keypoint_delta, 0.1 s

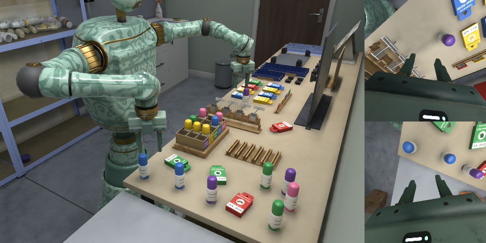R -111 510 769, 0 100 1, 100 0 7, 51. L 294 548 1396, 1 100 0, 97 -1 24, 50. Base. Camera 697, -1 48 88, 100 2 0

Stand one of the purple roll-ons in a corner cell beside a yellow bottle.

R500500500 L528504540501500499501501499 B500500500
